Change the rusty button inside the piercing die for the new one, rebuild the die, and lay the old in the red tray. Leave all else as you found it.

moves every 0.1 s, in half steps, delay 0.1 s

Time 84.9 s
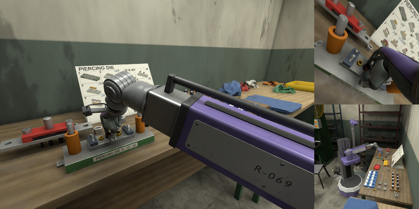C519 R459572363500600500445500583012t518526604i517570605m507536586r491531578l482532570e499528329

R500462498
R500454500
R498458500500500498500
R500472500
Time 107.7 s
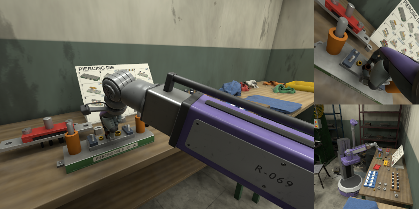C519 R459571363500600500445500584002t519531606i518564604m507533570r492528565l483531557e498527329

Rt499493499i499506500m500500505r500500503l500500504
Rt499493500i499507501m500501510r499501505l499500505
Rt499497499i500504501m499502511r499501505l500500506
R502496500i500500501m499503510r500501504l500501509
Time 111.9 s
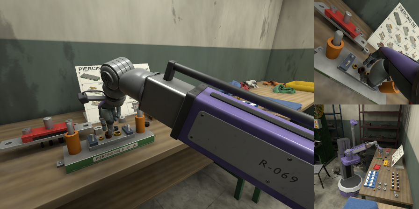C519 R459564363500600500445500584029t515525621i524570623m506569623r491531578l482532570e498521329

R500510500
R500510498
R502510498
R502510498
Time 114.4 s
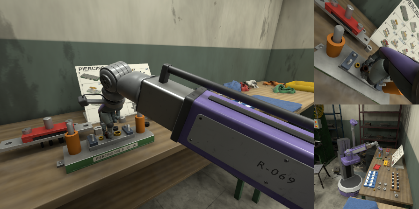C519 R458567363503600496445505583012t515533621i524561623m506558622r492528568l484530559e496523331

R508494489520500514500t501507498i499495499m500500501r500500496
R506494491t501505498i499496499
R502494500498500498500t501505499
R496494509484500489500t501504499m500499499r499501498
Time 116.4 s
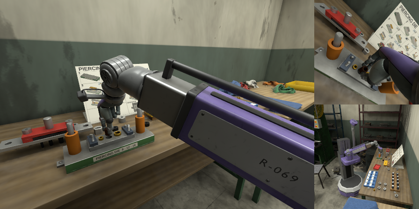C519 R458562363501600499445501583015t514531622i524561623m506560623r492530570l483531562e497519329

Rt501505499r500500502
Rt502510497i499494499m500496499
Rt502516494i499491498m500493497r500500497l501500499
R502494502t503520492i498488497m500490496r500499496l501500497
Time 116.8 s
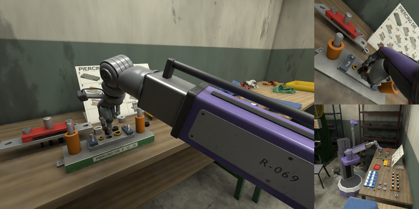C519 R458562362501600499445501583013t515532622i524561623m506560623r492530573l483531564e497519329

R503474513t502518493i498489497m500492496r500499496l502500496
R507456528t502516494m500493497r500499496l501500496
R514460562t502514495i498491498m499495498r500499496l501500497
R520482594t502512496i498492498m499496499r500499496l500500498
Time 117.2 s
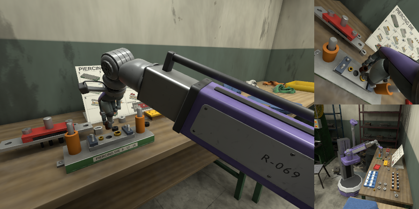C519 R459556368501600499445501583012t515533621i525561623m506559622r492529568l483531559e498514334

R526500611t502510497m500497499r500500496l500500498
R534506613502500502500t501508498i498494499
R548510608t501506498i499495499m500498499l501500500
R561510600t501505498i499496499m500499499r500501499l501500502
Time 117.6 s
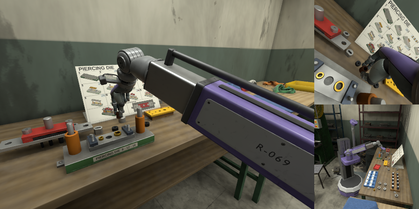C519 R466557390500600499445501583013t515532622i524561623m506559623r492528565l483531557e502515353

R579512585t501504499m500501500r500501501l501500504
R592512570t501504499i499497499r499501503l500501505
R606512550t501507498i499496499m500499500r499501503l500501505
R614510533t502509497m500497499r499500500l500500503
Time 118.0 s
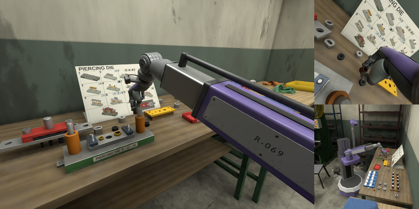C519 R482560404500600499445500583015t514531622i524561623m506560623r492530569l483531561e517517365

R618510514i499495499r500500497l501500500
R618512502t502512496i499493498m500495498l501500498
R613522494t502515495i498490497m500493497r500500496l501500498
R602536492r500500496l501500498
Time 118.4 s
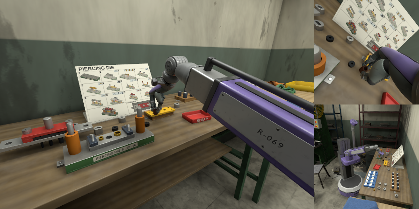C519 R505563406499600500445500583013t515532621i524561622m506559623r492530567l483531559e536521364

R569556494i498491498r500500496
R533570497l501500499
R508560500
R502538500t501514495
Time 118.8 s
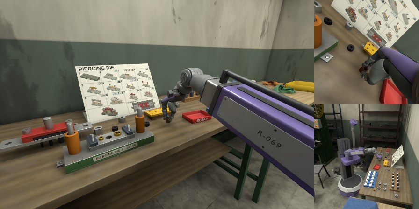C519 R514575405500600500445500583013t515532622i524561623m507559623r492529565l483531557e544531363

R502516498t501512496i499493498m499496498r500500498
Rt501510497i499495499m500497499
Rt501508498
R500500500t501507498i499496499m500498500l500500501
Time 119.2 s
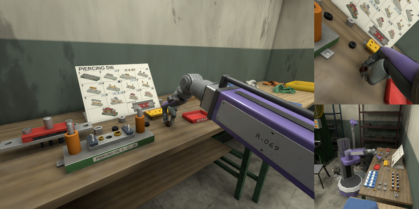C519 R514577405500600500445500583013t514532622i524560622m506559623r492529564l483531557e544532362

Rr499500499l500500502
Rt501504499i500498500m500499500l500500501
Rt500501500i501500500m500500499r501500500l501500500
Rt500499500i500501500r501500500
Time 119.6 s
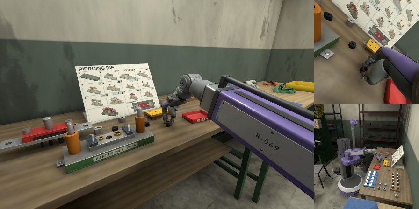C519 R514577405500600500445500583015t514531622i524561623m506560623r492529565l483531557e544532362

Rm500501499
Rt500499500i499501500m500501500
Ri500502500m500502500
Rt500495499i500505500m500505500r499500500l500500501
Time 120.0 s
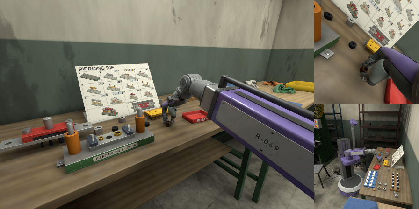C519 R514577405500600500445500583018t514529622i524562623m506561622r493529565l483531557e544533362

Rt501493499i500509500m500509500r499500503l500499505
Rt501494500m500508500r499499506l499500508
Rt501498500r499501509l500500506
Rm500502500l500502508
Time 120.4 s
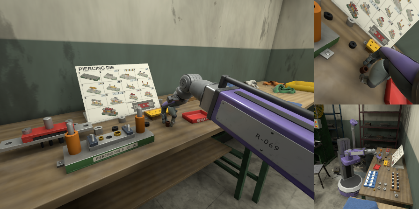C519 R514577405500600500445500583033t515523622i524571623m506570622r492529572l482530563e544533362

Rr499502505l500502506
R502484498r500501503l500502505
R502462498r500501502
R517446508500502500500
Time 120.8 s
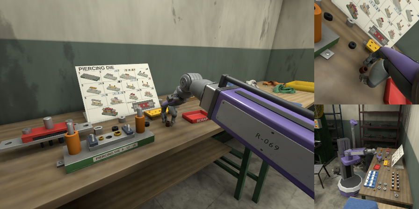C519 R514574405500600500445500583033t515524621i524571623m506571622r491531578l482532569e544530362

R544450525500508500500l500500502
R573464541500512500500
R591482553500516500500
R601492557500518500500
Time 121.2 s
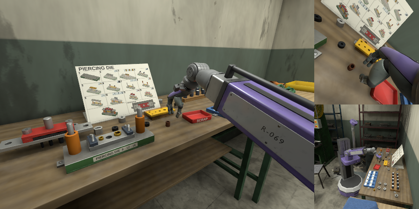C519 R526567412500600500451500587033t515524621i524571623m506571622r491531578l482532571e552524368

R602496560500518500500
R602498560500518498500
R602498560502518498500
R603498558502518498500
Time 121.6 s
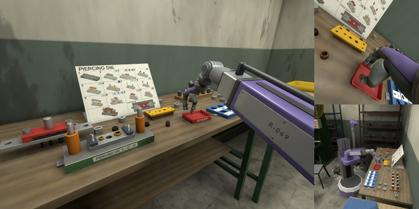C519 R545567424500600499462500592033t515524621i524571623m506571622r491531578l482532571e565524376

R603498558500518500500
R602498560500518498500
R602498560500518498500
R603498558502518498500
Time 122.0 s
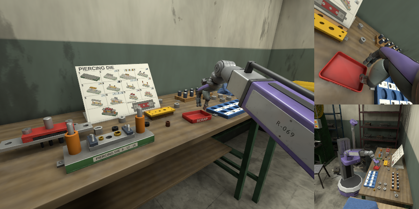C519 R565567436500600499473501596033t515524621i524571623m506571622r491531578l482532571e579523386

R605498558502518500500
R603496558502518500500
R602496560500518498500
R602496560500518498500
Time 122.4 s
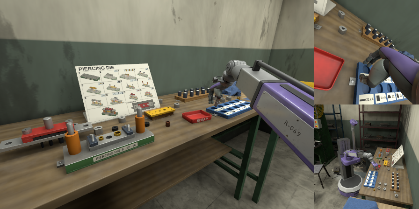C519 R585567447499600500485500599033t515524621i524571623m506571622r491531578l482532571e593523396

R602498560500518498500
R603498558502518500500
R601498557502518500500
R601496557500518498500
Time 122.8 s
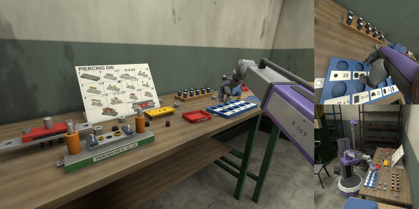C519 R605567459499600500497500600033t515524621i524571623m506571622r491531578l482532571e607522407

R601496557500518498500
R603496558500518498500
R603496558502516498500
R599496557502516498500
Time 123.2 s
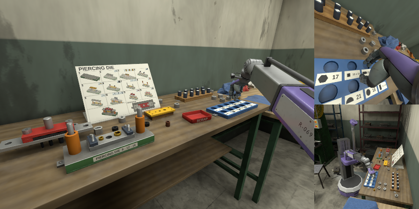C519 R625566471500600500508500600033t515524621i524571623m506571622r491531578l482532571e621521419

R597498554502518500500
R586498548500516500500
R568498536500512498500
R542496523
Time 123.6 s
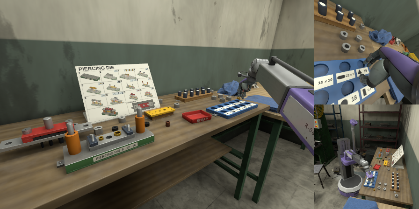C519 R642566481500600499518501598033t515524621i524571623m506571622r491531578l482532571e634521429

R519496508502504500500
hold
hold
hold
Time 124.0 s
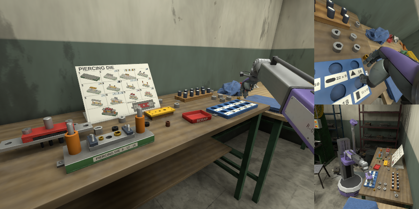C519 R644566482499600500520500598033t515524621i524571623m506571622r491531578l482532571e636521430

hold
hold
R499496496
hold
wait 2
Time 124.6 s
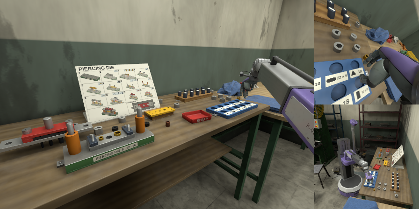C519 R644566482499600500520500598033t515524621i524571623m506571622r491531578l482532571e635521430

B501500500
R500498498 B509500500
B523499500
B537499500
B542498500
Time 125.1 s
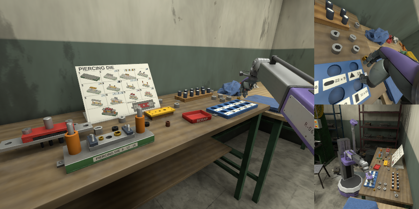C519 R645565487500600501520500598033t515524621i524571623m506571622r491531578l482532571e637521438

B539498500
B527499500
hold
hold
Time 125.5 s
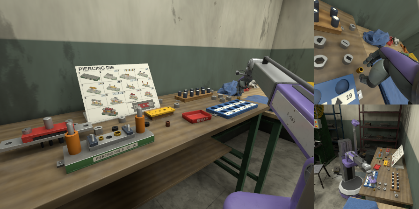C519 R648566502499600500520500598033t515524621i524571623m506571622r491531578l482532571e639521450

hold
hold
hold
hold
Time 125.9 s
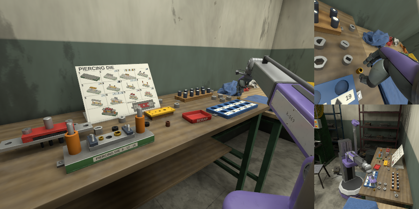C519 R648566501499600500520500598033t515524621i524571623m506571622r491531578l482532571e639521450

hold
R505514505
R508532510
R508542510
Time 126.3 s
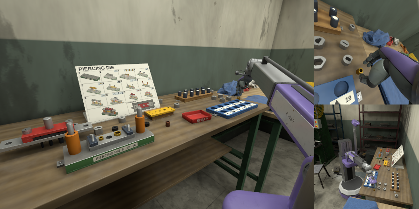C519 R649569503499600500520500598033t515524621i524571623m506571622r491531578l482532571e640523451

R505538505500500498500
R504532501
R500524498
R500516498
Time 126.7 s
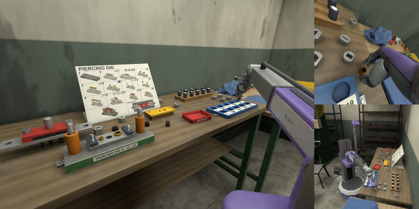C519 R649576504500600500520500598033t515524621i524571623m506571622r491531578l482532571e640529452

hold
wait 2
Ri500499500m500499500
Rt500504500i500496500m500496500
Rt500508500i500492500
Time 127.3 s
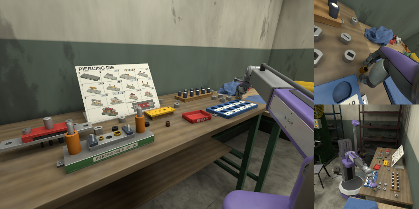C519 R649577504500600500520500598030t515524621i524570623m506570622r491531578l482532571e640530452

Rt500509500i500496500m500496500
Rt500503501i500495500m500496501
Rt500503501m500496501
Rt500499500i500499500m499500500
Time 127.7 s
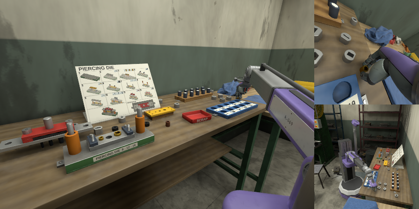C519 R649577504500600500520500598018t515531622i524564623m506564623r491531578l482532571e640530452

Rt501507497i499496499m500497498r500500498l501500499
Rt501511496i499494499m500495498r500499496l502499496
Rt500507498i500495499m500496499
Rt500507498i500495499r500499496l502499496
